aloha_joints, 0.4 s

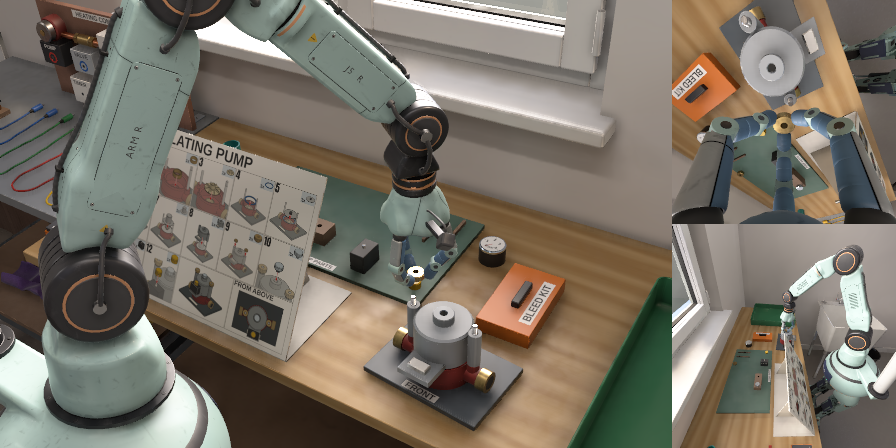R joints 33 16 117 7 41 -156, 342 -231 170, 1 0 -100, -46 89 0, 20, tips 0 -18 146, 16 9 146, -15 9 146. Torso joints 280. Base. Camera -443 -704 936, 63 50 -59, 57 -82 -7
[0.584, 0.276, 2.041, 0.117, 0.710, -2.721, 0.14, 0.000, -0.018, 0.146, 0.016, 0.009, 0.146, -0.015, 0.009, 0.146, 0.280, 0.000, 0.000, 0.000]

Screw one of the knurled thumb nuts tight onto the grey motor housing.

[0.606, 0.272, 2.063, 0.118, 0.706, -2.895, 0.03, 0.000, -0.006, 0.140, -0.001, 0.000, 0.136, 0.002, -0.001, 0.136, 0.280, 0.000, 0.000, 0.000]
